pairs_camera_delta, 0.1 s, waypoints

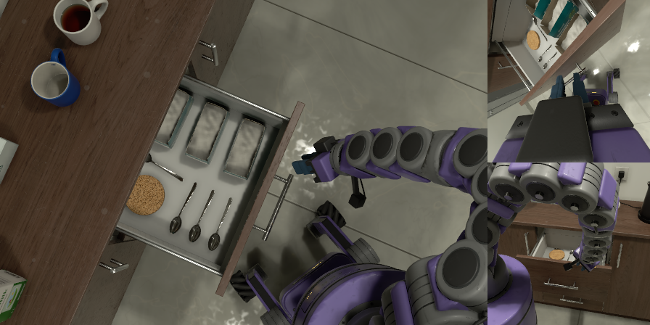R 127 3 1356, -53 8 85, 72 -48 50, 19. Base. Camera 1592, 0 -9 -100

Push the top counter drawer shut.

position x=+10 y=+6 z=+60 rotation rx=+2.1 ry=+1.1 rz=-1.2 | base forward=+0 left=+1 turn_left=+0.0
